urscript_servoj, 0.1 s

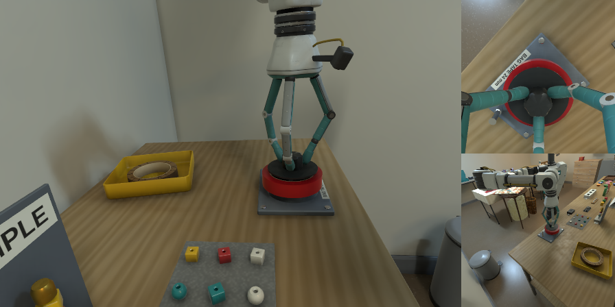R joints 111 46 -100 115 -81 86 -166, 444 -119 72, 0 0 -100, 58 81 0, 30, tips 0 -20 199, 17 11 199, -20 12 199. Torso joints 252. Base. Camera 184 258 270, 70 -62 -37, -68 -73 -8
servoj([1.9445, 0.8045, -1.7450, 2.0151, -1.4213, 1.5040, -2.8994])
rq_move(212)
set_thumb([0.000, -0.020, 0.199])
set_index([0.017, 0.011, 0.199])
set_middle([-0.020, 0.012, 0.199])
set_torso([0.252])
set_base([0.000, 0.000, 0.0000])

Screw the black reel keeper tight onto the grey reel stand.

servoj([1.9615, 0.8026, -1.7639, 2.0146, -1.4129, 1.4932, -2.3261])
rq_move(233)
set_thumb([0.000, -0.010, 0.197])
set_index([0.007, 0.006, 0.196])
set_middle([-0.006, 0.002, 0.194])
